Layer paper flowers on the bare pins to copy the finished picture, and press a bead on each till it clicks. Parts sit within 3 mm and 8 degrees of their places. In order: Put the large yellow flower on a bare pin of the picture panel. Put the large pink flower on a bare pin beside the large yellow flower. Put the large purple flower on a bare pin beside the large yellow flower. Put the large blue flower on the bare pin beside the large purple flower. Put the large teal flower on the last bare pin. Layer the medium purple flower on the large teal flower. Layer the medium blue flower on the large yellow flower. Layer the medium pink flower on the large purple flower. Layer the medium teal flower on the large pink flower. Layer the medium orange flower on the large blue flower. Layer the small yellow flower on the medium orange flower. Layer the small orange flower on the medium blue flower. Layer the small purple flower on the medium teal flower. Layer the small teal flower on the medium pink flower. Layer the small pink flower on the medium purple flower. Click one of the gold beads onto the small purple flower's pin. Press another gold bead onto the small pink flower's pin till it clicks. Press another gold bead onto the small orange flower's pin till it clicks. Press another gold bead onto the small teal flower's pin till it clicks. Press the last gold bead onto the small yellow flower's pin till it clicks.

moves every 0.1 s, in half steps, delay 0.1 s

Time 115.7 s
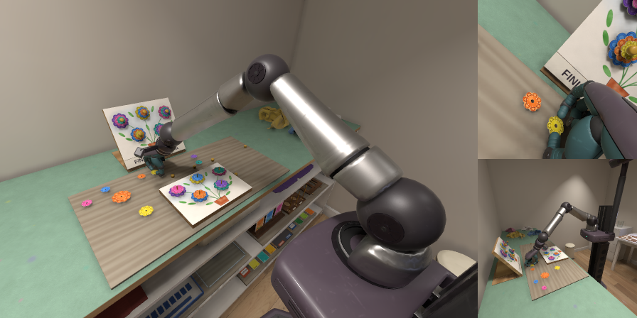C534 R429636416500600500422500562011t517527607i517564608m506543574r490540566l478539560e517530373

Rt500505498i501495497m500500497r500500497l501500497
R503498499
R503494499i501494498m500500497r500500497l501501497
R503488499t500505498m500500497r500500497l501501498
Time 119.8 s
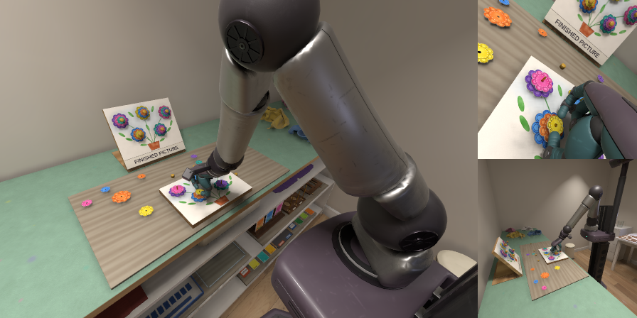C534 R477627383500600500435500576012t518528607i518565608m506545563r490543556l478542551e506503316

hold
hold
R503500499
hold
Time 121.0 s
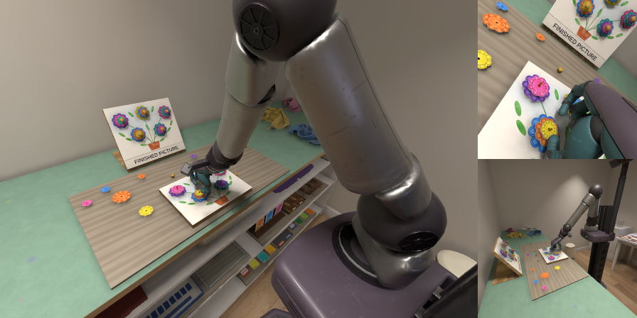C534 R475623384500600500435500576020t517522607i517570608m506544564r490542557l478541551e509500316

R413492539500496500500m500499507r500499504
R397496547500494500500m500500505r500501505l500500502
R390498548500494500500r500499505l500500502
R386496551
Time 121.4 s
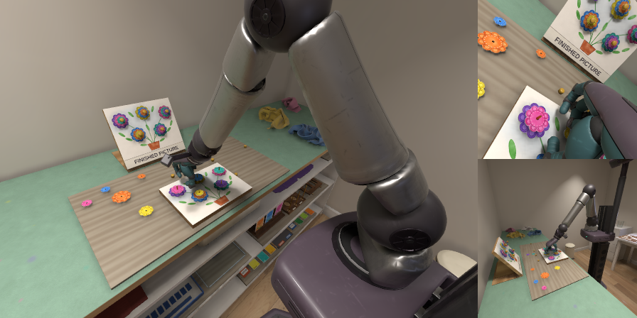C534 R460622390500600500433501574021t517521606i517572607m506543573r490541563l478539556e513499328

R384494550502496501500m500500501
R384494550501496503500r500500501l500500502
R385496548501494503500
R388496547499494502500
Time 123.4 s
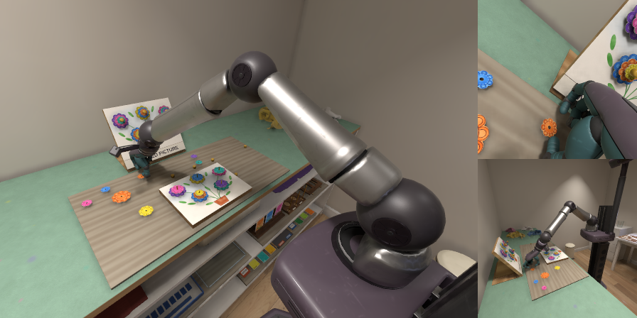C534 R419632408500600500429500570021t517521606i517572607m506543574r490540566l479539559e508528364

R503522499
R503514499
R503506499
hold
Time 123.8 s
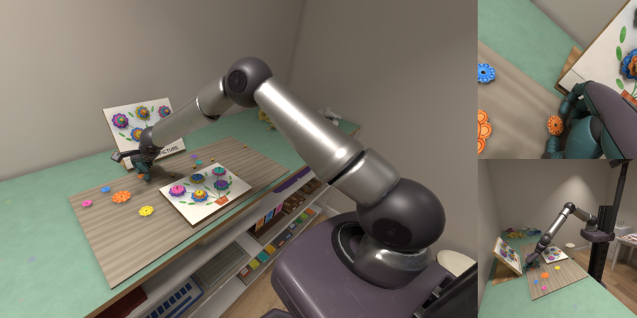C534 R419636408500600500429500570021t517521606i517572607m506543574r490540566l479539559e507531363

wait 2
Rt501505500i501495500
hold
Ri500495500
Rt500502500i500495500
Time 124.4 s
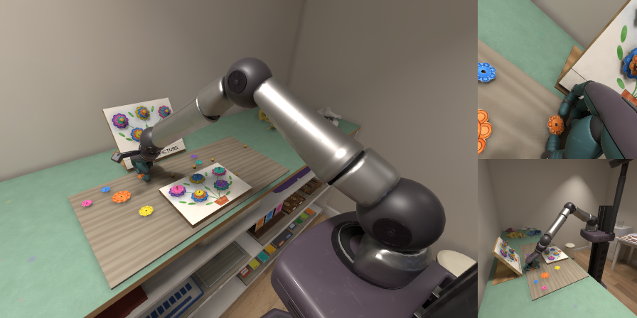C534 R419636408500600500429500570015t517525606i517568607m506543574r490540566l479539559e507531363

hold
Rt500502500i501495500
Rt500499500i500499500
Rt500502499i500498499m500500498r500500498l500500499
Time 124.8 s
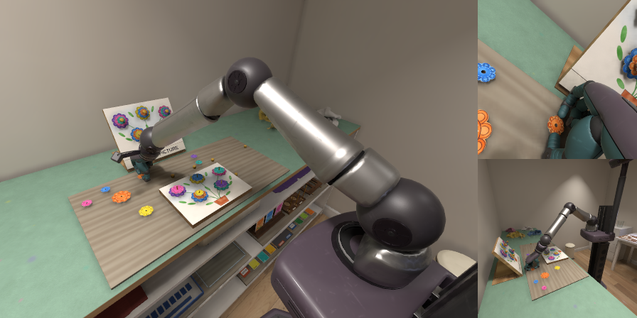C534 R419636408500600500429500570012t517526607i518564608m506543574r490540566l479539559e507531363

R503498499t500503498i500498498m500500497r500500497l500500497
R503492499t500505499i500496499m500500497
R503482499t500504498i501495498m500500497r500500497l500500497
R503468499t500505498i501493498m500500497r500500497
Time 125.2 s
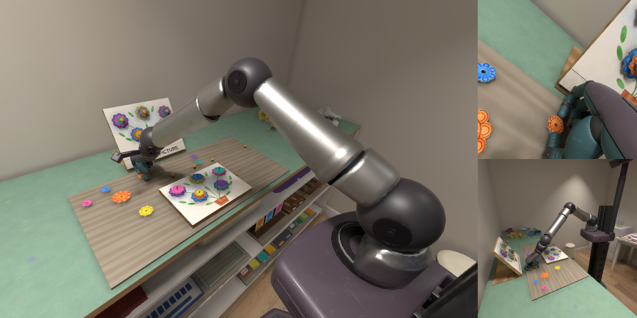C534 R419636408500600500429500570012t517527607i517565608m506543571r490540563l479539557e507531363

R514452497m500500497l501501498
R532432496m500500497r500500497l501501498
R558422497
R589422495i501493497m500500497r500500497l500500498
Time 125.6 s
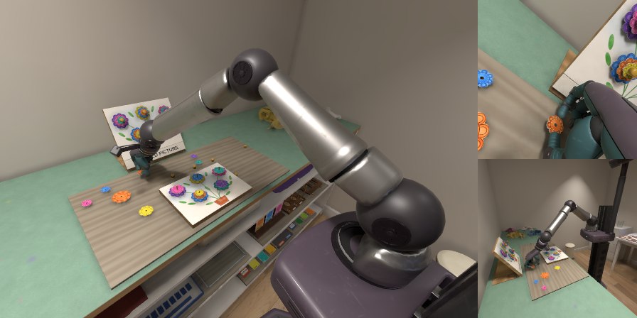C534 R421629408500600500429500570012t517527607i517565608m506543568r491540560l479540554e510525363

R612440492
R626464491500502500500
R628486490m500501498r499501499l500501499e554430476
R630496491e547440472
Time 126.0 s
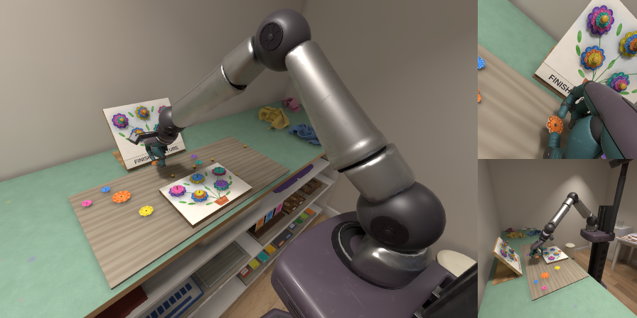C534 R438618407499600500429499571012t517527607i517565608m506543565r491540558l479540552e520509359

R630500491e541448470
R628500490m500501499r500501499l500501499
R611500490
R588502493
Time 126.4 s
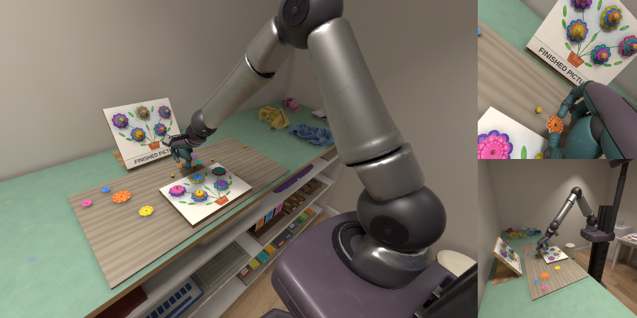C534 R462618406499600500430499571012t517527607i517565608m506545563r490541557l478541551e528497351

R557508494t501505498r500502499
R531512498
R513514499501502498500
hold
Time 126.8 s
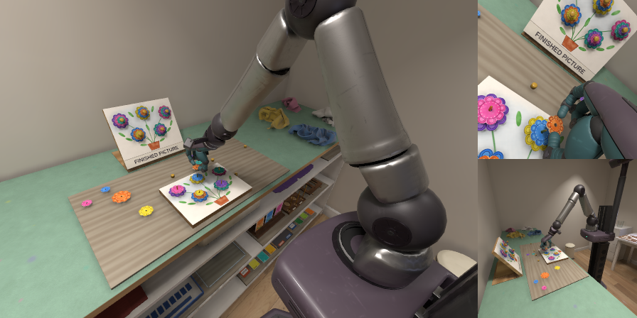C534 R471619405499600500430500571013t518527607i517565608m506545563r490543556l478542551e527496348

R503504499
R503500499
hold
hold
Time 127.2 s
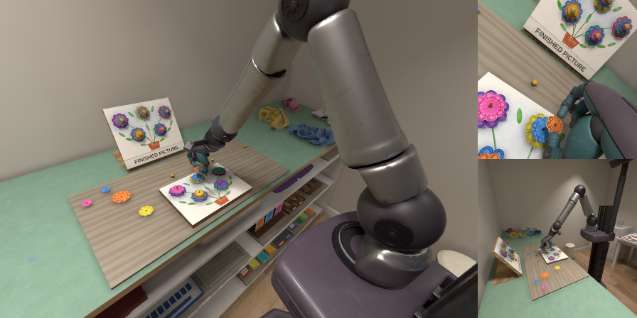C534 R472620405500600500430500572013t518527607i517565608m506545563r490543556l478542551e525497347

R502512501
R501522503
R499524502
R500518500
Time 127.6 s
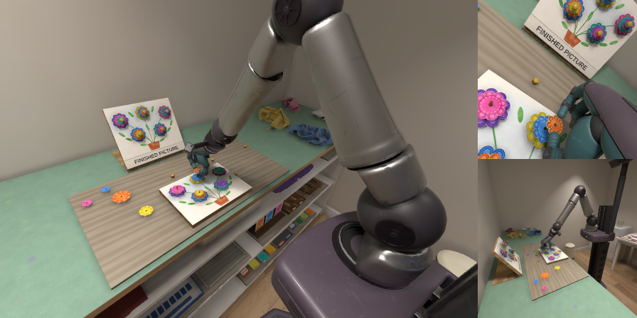C534 R472623405500600500430500572013t518527607i517565608m506545563r490543556l478542551e523498346

R503512499
R504510500
R504510500
R503510499
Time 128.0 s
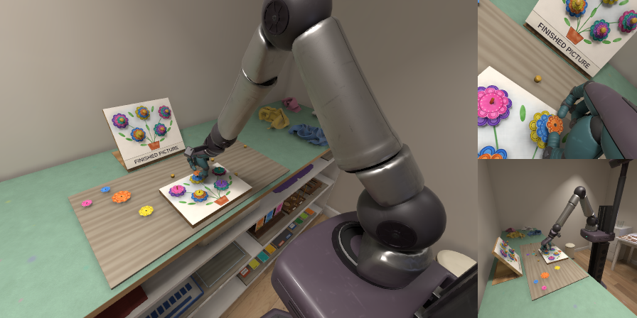C534 R472625406500600500430500572013t518527607i517565608m506545563r490543556l478542551e519500346

R503512499
R503512499
R503510499
hold
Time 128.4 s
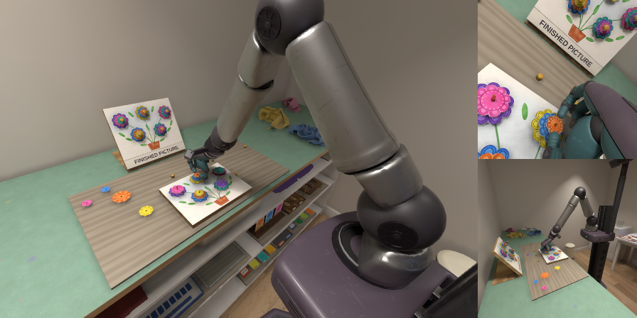C534 R472627405500600500430500572013t518527607i517565608m506545563r490543556l478542551e517502345

R503502499
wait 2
R503498499t500503499i501496499
R503494499t500501500i500499500
R502488501t500498500i500502500
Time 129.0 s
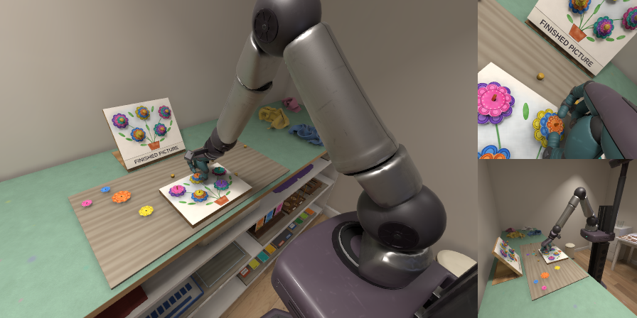C534 R472628405500600501430500572013t518527607i518565608m506545563r490543556l478542551e516502345

R501480503t499495500i499505500
R500478511499496502500t499493500i499508500m500499503r500499502l500499501
R497482523497492501500t499496499i499506499m500499506r500496503l501497503
R493490536498486499500i500503499r500498506l500498505
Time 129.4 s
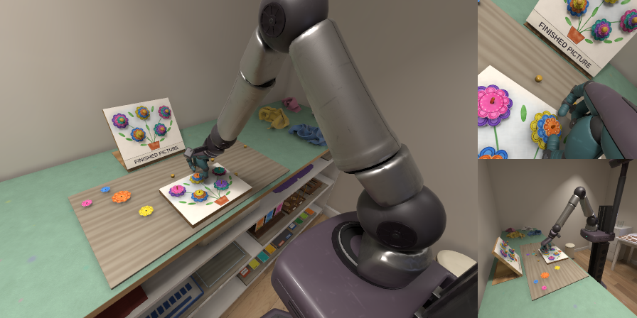C534 R471625406500600500429500571021t517521607i517571608m506545564r490542557l478541551e522500349

R492496544500484500500m500500506r500499504
R490498548502484501500t500501500m500500505r500500503l500500502
R488496554502482501500m500499505r500500502l500501503
R484494567501478503500r500500502
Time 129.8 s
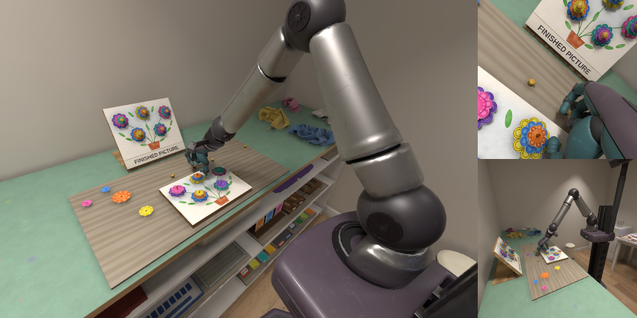C534 R469625414501600500423501564022t517521606i517572608m506544572r490540562l478539556e538504368

R481492583499474502500r500500502l501500502
R477490597499470502500r500500502
R474492604499466502500r500500502l500499501
R476494605499464502500r500500502
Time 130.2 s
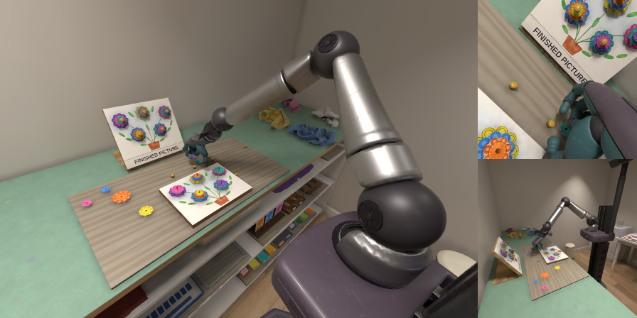C534 R465624428501600500414501551021t517522606i517572608m506543574r490540564l479540558e560527390

R478496602499464502500l500500501
R482500582501470503500
R488506558501478503500
R493510532
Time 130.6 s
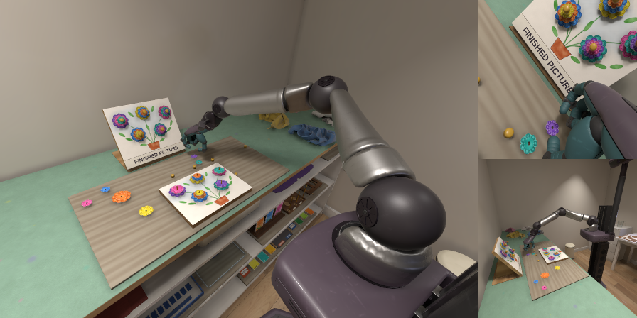C534 R462624444501600499406501535020t517522606i517572608m506543574r490540566l478539559e563544397

R496512514
R499510502
hold
R501502498
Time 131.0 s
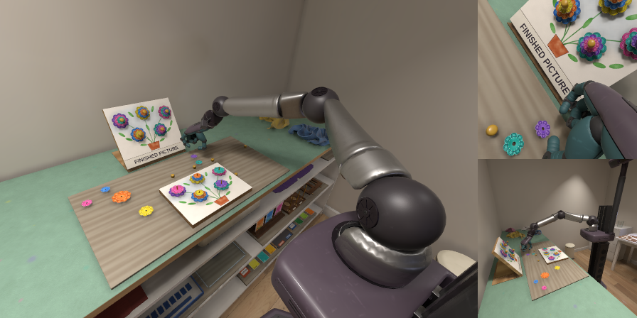C534 R461626448500600500405500530020t517522606i517572608m506543574r490540566l478539559e561551398

hold
hold
hold
hold
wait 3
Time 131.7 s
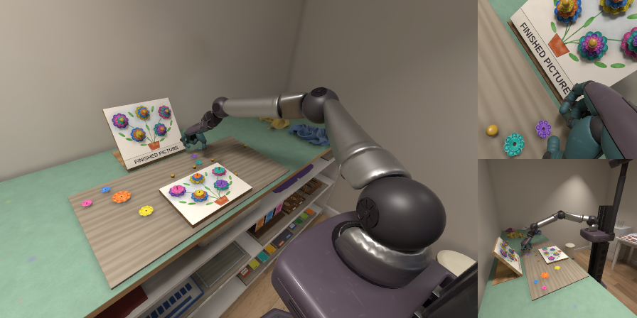C534 R461626448500600500405500530020t517522606i517572608m506543574r490540566l478539559e561551398

R499508497t500499500e499516502
R499520497
R499530497
R501532498
R501532498
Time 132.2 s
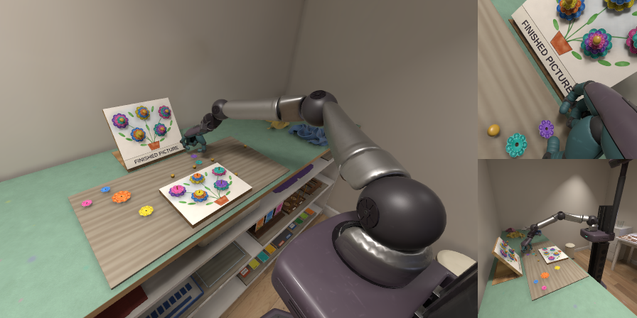C534 R460630448500600500405500530021t517521606i517572608m506543574r490540566l478539559e560554398

R501532498
R501524498
R501514498
R503506499
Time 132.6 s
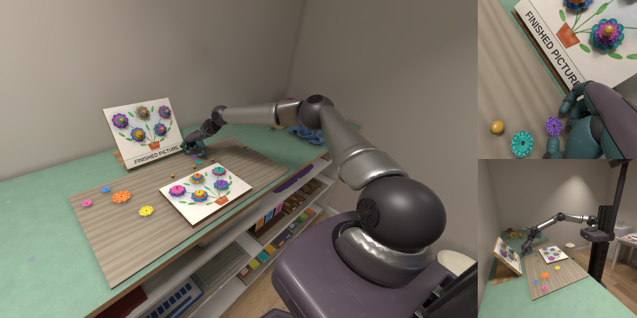C534 R460635448500600500405500530021t517521606i517572608m506543574r490540566l478539559e560556398

hold
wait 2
R501498498
Rt500505500i500495500
hold
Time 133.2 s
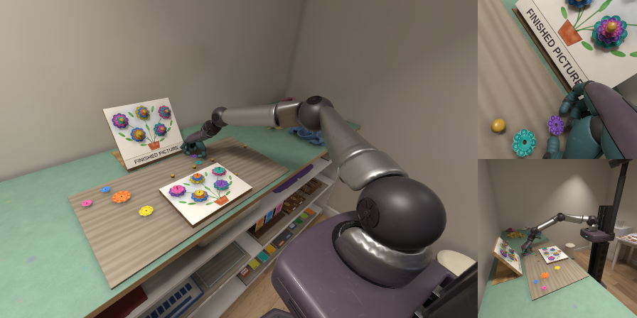C534 R460636448500600500405500530021t517521606i517572608m506543574r490540566l478539559e560557398

Ri500495500
Ri501495500
Rt501501500i501495500
Rt501502500i501495500
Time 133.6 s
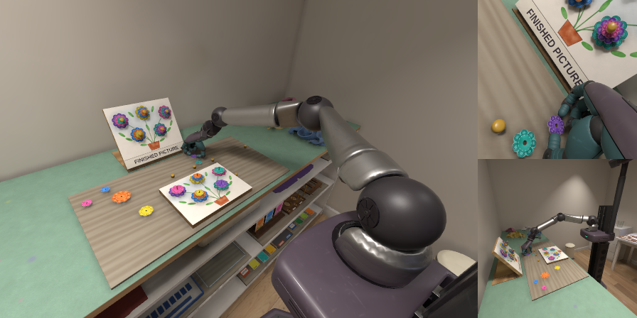C534 R460636448500600500405500530013t517526607i518565608m506543574r490540566l478539559e559557398

Rt500503500i500495500
Rt500500499i500499499
Rt500503498i500497498m500500499r500500499l500500499
Rt500505497i501495497m500500497r500500497l501500497
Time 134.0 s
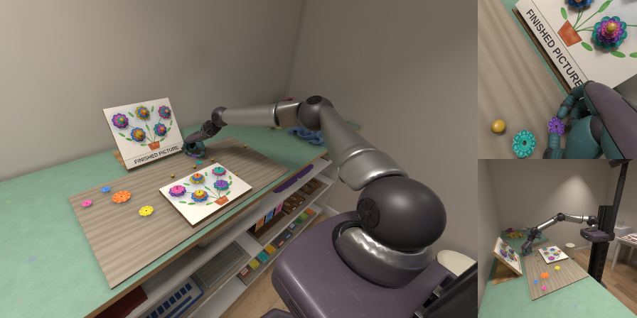C534 R460636448500600500405500530011t517526607i518563608m506543574r490540566l478539559e559557398

Rt500505498
R501494498m500500497r500500497
R501488498m500500497r500500497l500500498
R502474496m500500497l500500498
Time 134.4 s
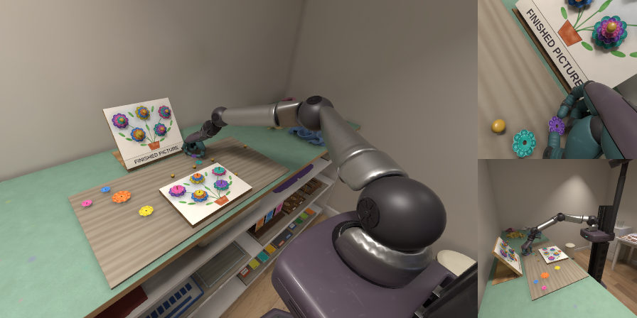C534 R460636448500600500405500530011t518528607i518564608m506543570r490540562l479539556e559556398

R504460495m500500497r500500497l500501498
R515440485500504500500
R531424470500508500500m500500497r500501497l500501498
R554422447500516500500e561396481
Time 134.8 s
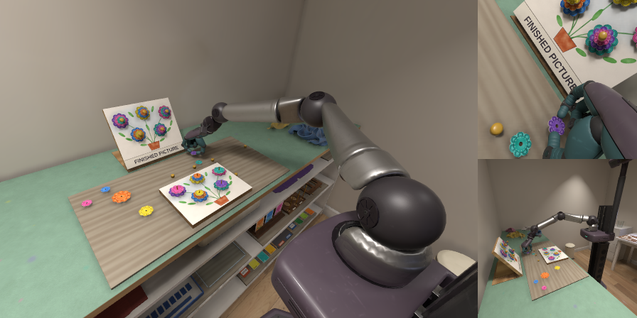C534 R461628447500600500405500531011t518528607i518564608m506543567r491540559l479540554e563548398

R574430430500524500500m500500497l500501498e569374467
R588456414500528500500m500501498r499501498l500501498e562366453
R592478409500530500500
R593496407498530499500
